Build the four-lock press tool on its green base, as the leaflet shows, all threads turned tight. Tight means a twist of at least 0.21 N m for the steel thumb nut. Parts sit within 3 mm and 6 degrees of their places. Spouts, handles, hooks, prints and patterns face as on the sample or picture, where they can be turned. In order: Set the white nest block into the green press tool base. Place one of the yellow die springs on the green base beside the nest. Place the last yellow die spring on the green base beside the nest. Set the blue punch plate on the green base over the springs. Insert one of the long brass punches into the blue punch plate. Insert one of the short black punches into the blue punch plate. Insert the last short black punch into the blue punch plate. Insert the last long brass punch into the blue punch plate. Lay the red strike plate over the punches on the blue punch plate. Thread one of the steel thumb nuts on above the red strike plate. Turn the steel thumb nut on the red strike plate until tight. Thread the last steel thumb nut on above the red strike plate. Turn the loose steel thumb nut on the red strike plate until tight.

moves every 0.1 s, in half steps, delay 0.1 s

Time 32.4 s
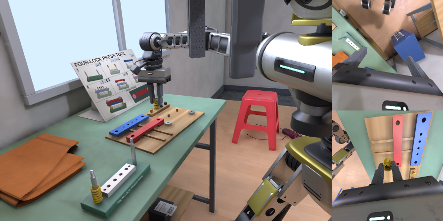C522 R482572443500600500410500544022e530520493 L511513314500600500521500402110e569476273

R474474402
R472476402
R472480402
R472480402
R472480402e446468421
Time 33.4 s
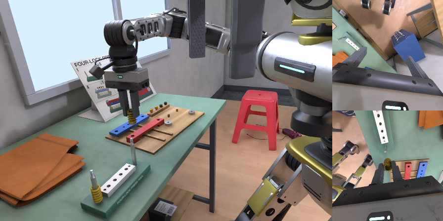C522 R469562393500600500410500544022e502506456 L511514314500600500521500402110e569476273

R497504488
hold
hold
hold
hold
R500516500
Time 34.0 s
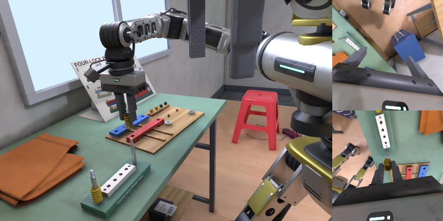C522 R468563391500600500410500544022e501507455 L511513314500600500521500402110e569476273

R498536500
R498546500
R500546502
R502546500
R500546500
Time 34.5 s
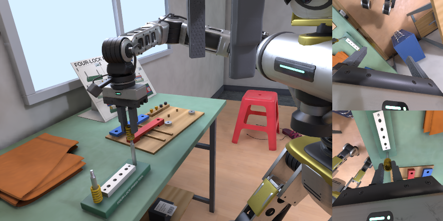C522 R468574391500600500410500544022e500512455 L511513314500600500521500402110e569476273

R500552500
R500560500
R500562500e493522495
R500558500e493518491
R500542500
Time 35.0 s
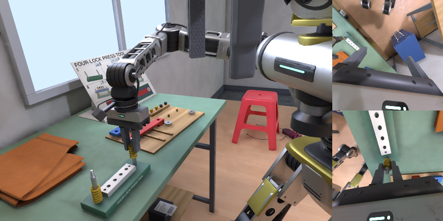C522 R468590391500600500410500544022e498518454 L511514314500600500521500402110e569476273

R500526500
R500512500
hold
hold
R500500502500502500538
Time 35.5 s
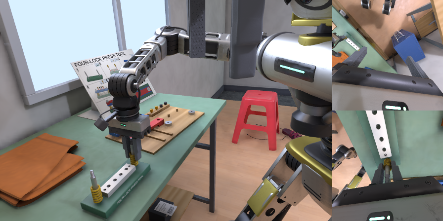C522 R468594391500600500410500544022e498519454 L511513314500600500521500402110e569476273

hold
hold
hold
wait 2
R500490498
R500478498
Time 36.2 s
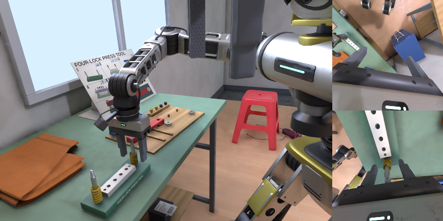C522 R468593391500600500411500545060e498519454 L511513314500600500521500402110e569476273

R498460504
R497440514
R494442539500502500500
R485460574500506500500
R480480599
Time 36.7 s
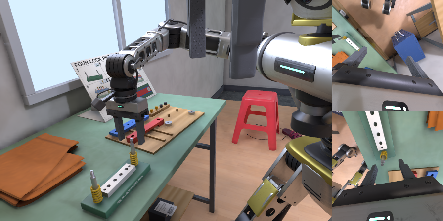C522 R466580400500600500412500547060e502515462 L511513314500600500521500402110e569476273

R481494605500504500500
R481502605502506500500
R481506605502506500500e537508550
R479508605500504500500e537506544
R479512605500504500500
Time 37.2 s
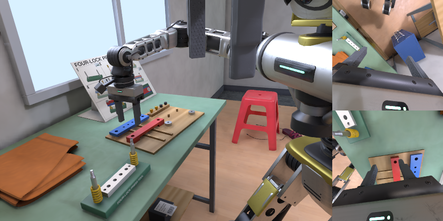C522 R460581429500600500414500551060e513517478 L511514314500600500521500402110e569476273

R480516603500506500500
R480520603502506500500
R482522596502504500500
R485524586500504500500
R487526568500506500500
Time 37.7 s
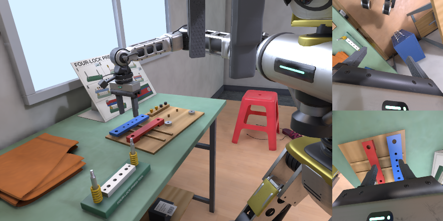C522 R455586455500600500416500555060e520522486 L511513314500600500521500402110e569476273

R490524543
R496518521
R499508506
hold
R500500500500502500500
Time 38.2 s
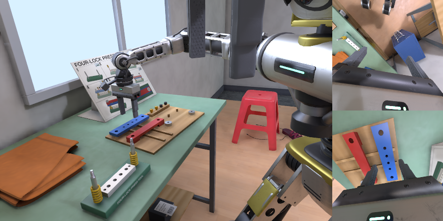C522 R454590461500600500417500556060e521524487 L511513314500600500521500402110e569476273

hold
hold
R500514498
R498530498
R498540498
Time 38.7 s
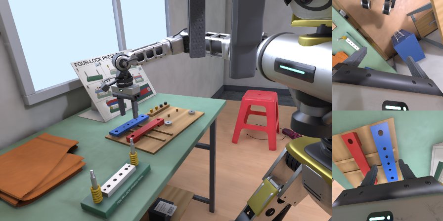C522 R454593461500600500418500557060e520525486 L511513314500600500521500402110e569476273

R500542498
R500536500
R500526502e496500496
R500514500
hold
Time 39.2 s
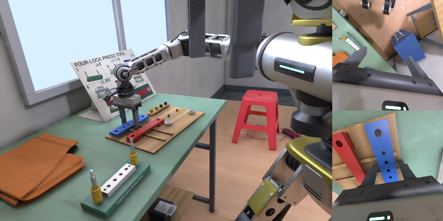C522 R454601461500600500418500557060e519526485 L511513314500600500521500402110e569476273

hold
hold
R500498500500500500460
R500498500500500500460
R500500500500500500460
R500500500500500500490
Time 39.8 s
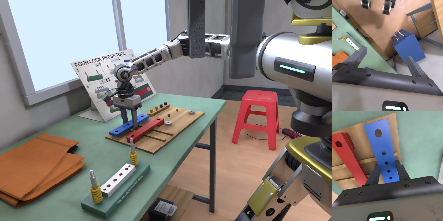C522 R454601461500600500418500557044e519526485 L511513314500600500521500402110e569476273

R500500500500500500490
R500500500500500500490
R500490498
R500476496500498500500
R500458478
R503446451500496502500
R504444425
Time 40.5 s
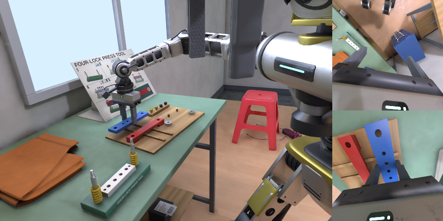C522 R454594456500600500417500555044e519524485 L511513314500600500521500402110e569476273

R505448409500496500500
R504454401500496498500
R506460399500496498500e466472459
R506464397500496500500
R505468395500496500500
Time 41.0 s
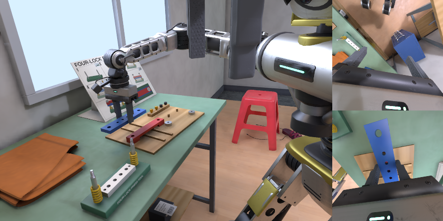C522 R456582429500600500415500552044e510517475 L511514314500600500521500402110e569476273

R505470393500496500500
R505472393500496500500
R507476395500496500500
R507478395498496500500e469482429
R505480393498496500500e472482424
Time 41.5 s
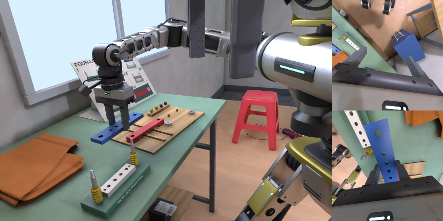C522 R458575400500600500413500549044e500513457 L511514314500600500521500402110e569476273

R505482393500496500500e473488416
R506490401500496500500e478494420
R505496415500496502500
R502500439498496502500
R502508464
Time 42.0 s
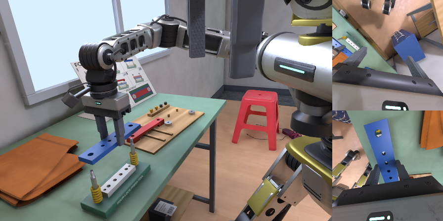C522 R459573376500600501411500546044e495511438 L511513314500600500521500402110e569476273

R500508482500498500500
hold
hold
hold
hold
hold
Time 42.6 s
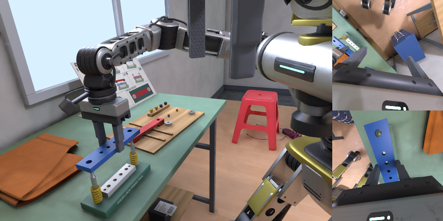C522 R459574373500600501411500545044e495512436 L511513314500600500521500402110e569476273

R502510500
R502522502
R502528502
R500526500
R500528500
R500528500
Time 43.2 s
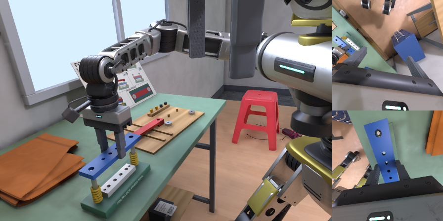C522 R459581374500600500411500545044e494516436 L511513314500600500521500402110e569476273

R500528500
R500526500
R500522500
R500518500
R500510500
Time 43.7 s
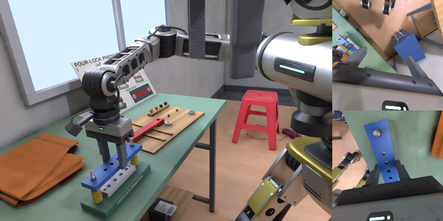C522 R459588374500600501411500545044e493519435 L511513314500600500521500402110e569476273

hold
hold
R500502500500500500512
hold
R500500500
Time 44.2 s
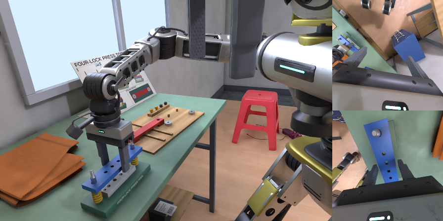C522 R459589374500600500411500545056e493519435 L511513314500600500521500402110e569476273

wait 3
R500492500
R500478500
R505462510
R513450527
R521448552
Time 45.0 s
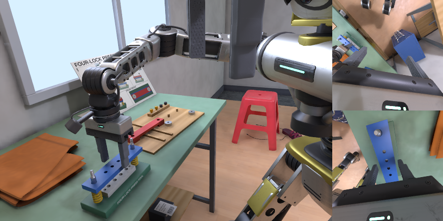C522 R460583375500600500411500545056e495515439 L511514314500600500521500402110e569476273

R528456576
R531470591e533478591
R532482597e540486592
R530490601e544498592
R527496604500500498500e550506591
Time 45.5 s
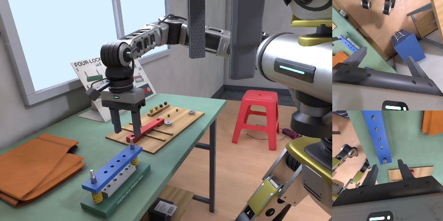C522 R468574397499600500411499545056e504511463 L511513314500600500521500402110e569476273

R523500604
R521504602
R519506603
R517508605
R515510605
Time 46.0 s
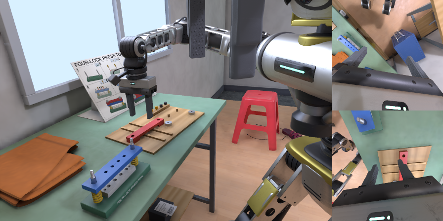C522 R473574426500600500411500545056e520517485 L511513314500600500521500402110e569476273

R513512603
R509514604
R505516604
R505520604
R502522602
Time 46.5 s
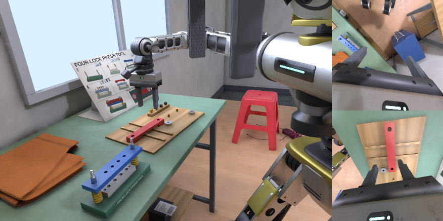C522 R476578455500600500411500545056e537525496 L511513314500600500521500402110e569476273

R498524601
R496526601
R494530595
R492532583
R492532563
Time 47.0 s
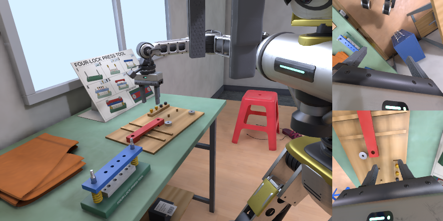C522 R475586482500600500411500545056e545530500 L511513314500600500521500402110e569476273

R494528539
R496520521
hold
R500502500
hold
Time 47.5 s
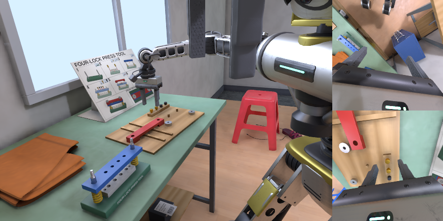C522 R474591489500600500411500545056e545530500 L511513314500600500521500402110e569476273

hold
hold
R500516500500500500472
R500532500
R500534500
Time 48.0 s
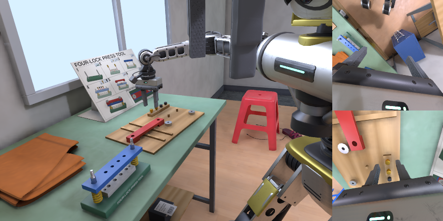C522 R474594489500600500411500545028e545530499 L511513314500600500521500402110e569476273

R500526498
R500514498
R500504500
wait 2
R500500500500500500472
hold
